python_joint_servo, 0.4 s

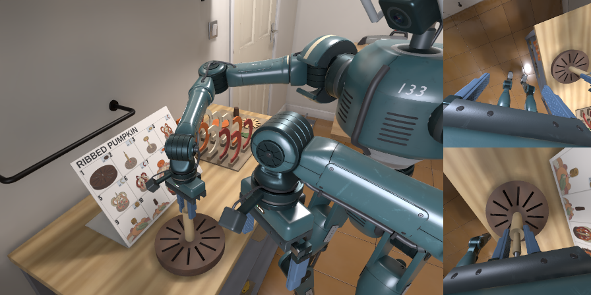R joints 81 42 -97 91 -97 76 -148, 493 -211 143, 0 0 -100, 30 -95 0, 27. L joints 91 29 -79 93 -89 102 -116, 477 109 327, 0 0 -100, 0 -100 0, 110. Torso joints 470. Base. Camera 686 334 719, -41 -73 -54, -87 49 -1
right.servo_j([1.408, 0.733, -1.698, 1.580, -1.695, 1.335, -2.582])
right.gripper.move(0.027)
left.servo_j([1.585, 0.514, -1.373, 1.626, -1.546, 1.775, -2.026])
left.gripper.move(0.110)
torso.move(0.470)
base.move(0.000, 0.000, 0.000)

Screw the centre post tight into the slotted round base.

right.servo_j([1.371, 0.738, -1.647, 1.583, -1.724, 1.361, -1.630])
right.gripper.move(0.000)
